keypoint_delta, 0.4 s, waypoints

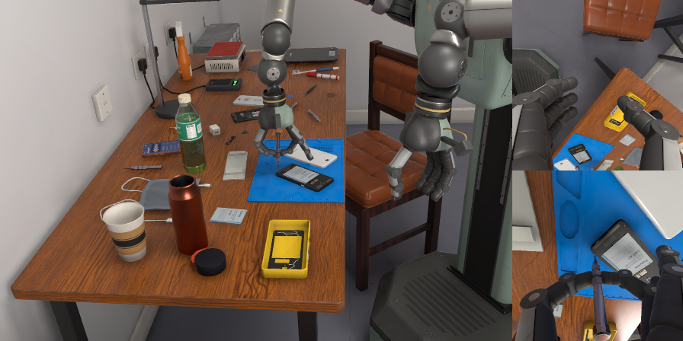R 4 703 1305, 1 100 -9, 100 0 9, 5, tips 0 -13 129, 23 81 144, 0 10 131, -23 81 144. L 245 553 862, -16 98 -8, -90 -18 -40, 52, tips 0 36 145, 23 -34 146, 0 -34 146, -23 -34 146. Base. Camera 770, -4 49 87, 100 8 0

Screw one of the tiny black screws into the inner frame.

R491500498530501496501501525t500521484i500501500m500467467r500501500 L500500500504501501496500498t500500500i500500500m500500500r500500500 B500500500
